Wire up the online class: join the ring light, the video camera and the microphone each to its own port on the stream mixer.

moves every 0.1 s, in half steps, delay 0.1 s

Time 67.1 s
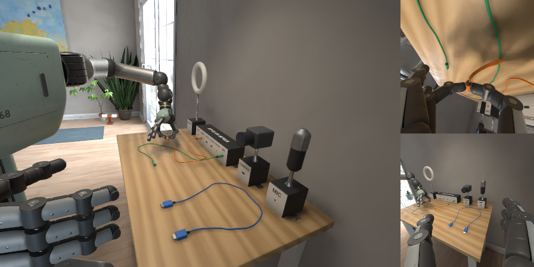C520 R461537300563507577578496437126t500425645i523574647m500574647r477574647e358578251 L465589467521577440573528562005t500514629i523422645m500491631r477423645e373516510

L503508598495438503500e437514491
Re502502499 L505506597495438503500i500501500m500516490e444518486
L505506597495440503500t500489493m500518488e452518487
L503506598494440502500t500487491m500521485
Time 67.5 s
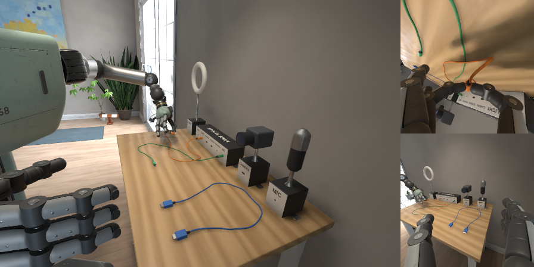C520 R461537300563507577578496437126t500425645i523574647m500574647r477574647e357578251 L466591489544576452537534587005t500514629i523423645m500491631r477423645e360520507

L504504595493438500500t500489493m500518488
L503506591494440502500t500487491m500521485
L506506581496448501500t500485490i500499500m500523482e478520489
L511510568494454499500t500483489m500526480e487524492
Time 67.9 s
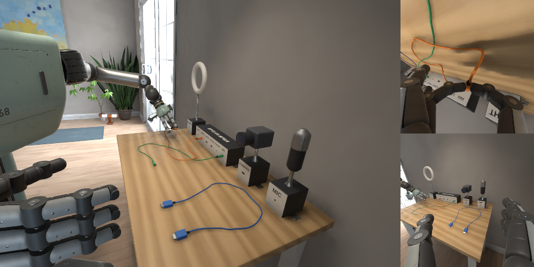C520 R461537300563507577578496437126t500425645i523574647m500574647r477574647e357578251 L468592510561575472495538592005t500514629i523423645m500491631r477423645e354523504

L518512556494460499500t500486491i500501501m500522484r500502500e497520495
L526518540494466499500t500490493i500503501m500517489r500503501e510520500
L534522525496472498500t500491494i500502501m500515490r500501500
L530520515496478498500
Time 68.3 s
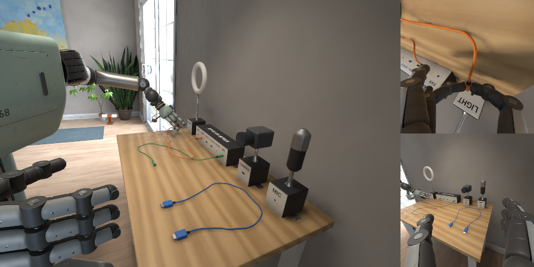C520 R461537300563507577578496437126t500425645i523574647m500574647r477574647e358578251 L473596522567573487470543585005t500514629i523424646m500491631r477425646e356528504

L521514509497486500500t500490493i500498499m500517488r500498499
L512506504500492500500t500490494m500516489
Lt500491494m500515490
hold
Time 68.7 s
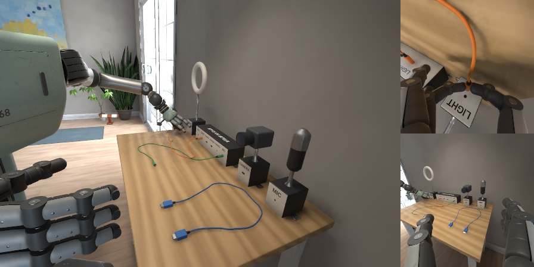C520 R461537300563507577578496437126t500425645i523574647m500574647r477574647e358578251 L477599524568573493461544581005t500514629i523423645m500491631r477423645e358529505

hold
hold
L497496500t500489493m500517488
L500494500500502500500m500519487
L504492502t500488492
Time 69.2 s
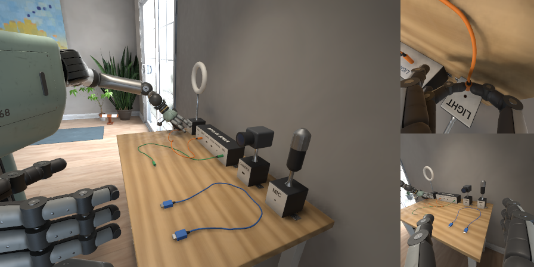C520 R461537300563507577578496437126t500425645i523574647m500574647r477574647e358578251 L477599524568573493462544581005t500514629i523423645m500491631r477423645e358528505

L505490504500502500500m500519486
L505490504
L507490503500502500500
L507492503
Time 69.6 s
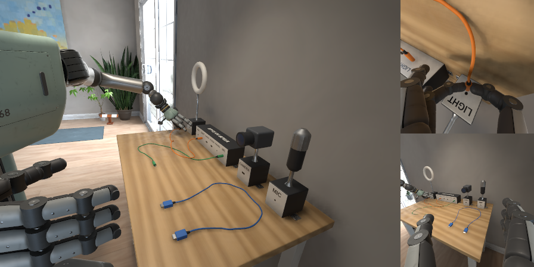C520 R461537300563507577578496437126t500425645i523574647m500574647r477574647e358578251 L479597525568573492463544582005t500514629i523423645m500491631r477423645e360527506

L505494504
L506496505
L507496503
L506496501
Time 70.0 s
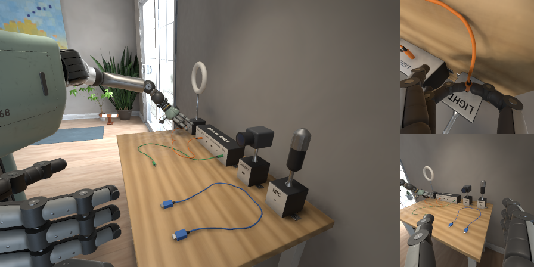C520 R461537300563507577578496437126t500425645i523574647m500574647r477574647e358578251 L480596526568573491463544582005t500514629i523423645m500491631r477423645e362527506

L506496501
L504498502
L504498502
hold
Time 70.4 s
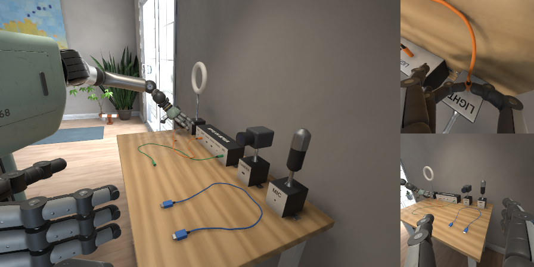C520 R461537300563507577578496437126t500425645i523574647m500574647r477574647e358578251 L482596527568573491463544582005t500514629i523423645m500491631r477423645e363526507

L503496500t500487491m500521485
L504496502t500485489m500524481r500499500
Lt500482487m500527478
L505496504t500480485m500530474
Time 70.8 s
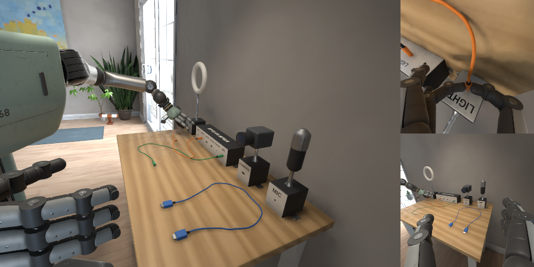C520 R461537300563507577578496437126t500425645i523574647m500574647r477574647e358578251 L482596527568573491463544582005t500514629i523423645m500491631r477422645e364526507

L507496503t500478483m500532470
L507496503t500477480m500534466
L508496504
hold
